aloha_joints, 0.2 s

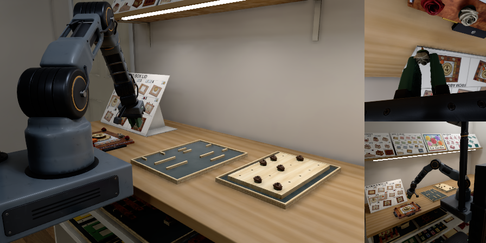R joints -41 49 88 -17 17 24, 524 385 877, 40 24 -88, -53 85 -1, 17. Torso joints 518. Base. Camera -180 -663 1165, 66 71 -22, 73 -68 -1
[-0.719, 0.847, 1.534, -0.291, 0.292, 0.423, 0.18, 0.518, 0.000, 0.000, 0.000]

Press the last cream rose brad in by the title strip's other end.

[-0.801, 0.901, 1.432, -0.293, 0.340, 0.448, 0.14, 0.518, 0.000, 0.000, 0.000]
